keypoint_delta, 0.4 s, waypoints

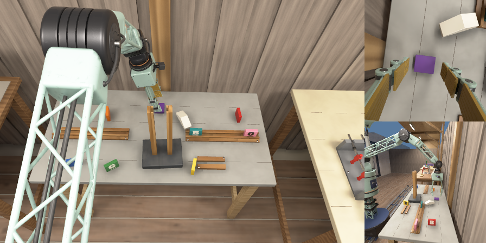R -82 948 774, 22 97 1, 1 1 -100, 78. Base. Camera 1017, 3 82 57, 100 -4 0

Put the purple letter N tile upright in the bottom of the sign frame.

R430526501606446500607445500 B500500500
